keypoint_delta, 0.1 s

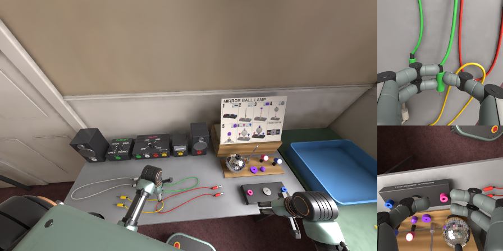R 351 639 136, 0 98 17, -100 0 1, 26, tips 0 -22 130, 12 21 130, -12 21 130. L -163 774 250, -1 100 3, 24 3 -97, 4, tips 0 11 129, 12 -9 130, -12 -10 130. Base. Camera 815, 0 70 71, 100 0 0

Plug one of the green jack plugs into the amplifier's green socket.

R500500500495500500504500500t500500500i500500500m500500500 L488485510498501505500501496t500490493i500509496m500510494
